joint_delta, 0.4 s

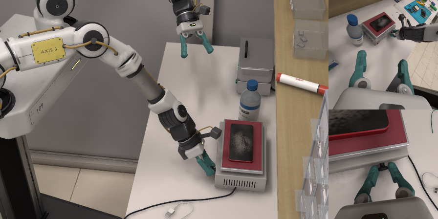R joints -50 83 -26 70 139 -9 73, 572 52 33, 61 -9 -79, 21 -94 27, 21. L joints 38 40 -5 111 -109 -61 -139, 443 318 226, 51 -61 -60, -71 -70 11, 72. Torso joints 767. Camera 834 -972 1198, -27 69 -67, 94 35 -1

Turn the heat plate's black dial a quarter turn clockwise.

R573455543563498666514479 L500499500501500500499500
